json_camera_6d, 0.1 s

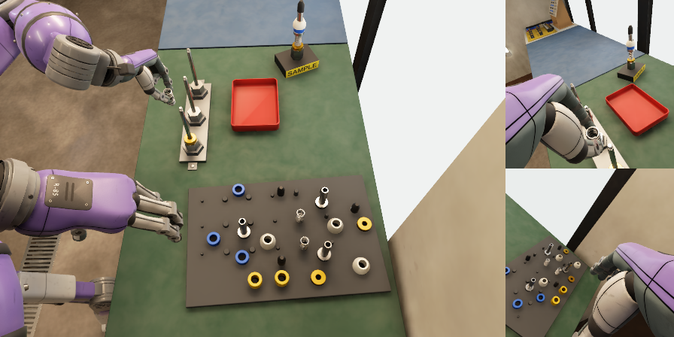R -159 71 459, 4 51 86, 98 -18 6, 96, tips 15 -12 123, 21 106 124, 4 106 125, -13 107 122. L -185 -164 785, 38 50 78, -16 87 -47, 6, tips 15 -31 124, 16 -60 126, 6 -45 64, -10 -42 57. Base. Camera 806, -4 -51 -86
{"right": {"position": [-0.159, 0.071, 0.459], "rotation": [-0.181, -0.843, 0.507, 0.983, -0.177, 0.057], "gripper": 0.096, "thumb": [0.015, -0.012, 0.123], "index": [0.021, 0.106, 0.124], "middle": [0.004, 0.106, 0.125], "ring": [-0.013, 0.107, 0.122]}, "left": {"position": [-0.185, -0.164, 0.785], "rotation": [0.910, -0.052, -0.411, -0.164, 0.866, -0.473], "gripper": 0.006, "thumb": [0.015, -0.031, 0.124], "index": [0.016, -0.060, 0.126], "middle": [0.006, -0.045, 0.064], "ring": [-0.010, -0.042, 0.057]}, "base": [0.000, 0.000, 0.000]}

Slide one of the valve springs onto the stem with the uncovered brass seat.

{"right": {"position": [-0.159, 0.071, 0.459], "rotation": [-0.181, -0.843, 0.506, 0.983, -0.177, 0.057], "gripper": 0.096, "thumb": [0.015, -0.012, 0.123], "index": [0.021, 0.106, 0.124], "middle": [0.004, 0.106, 0.125], "ring": [-0.013, 0.107, 0.122]}, "left": {"position": [-0.172, -0.162, 0.785], "rotation": [0.910, -0.052, -0.412, -0.165, 0.866, -0.473], "gripper": 0.000, "thumb": [0.015, -0.040, 0.122], "index": [0.017, -0.052, 0.123], "middle": [0.006, -0.045, 0.064], "ring": [-0.010, -0.042, 0.057]}, "base": [0.000, 0.000, 0.000]}
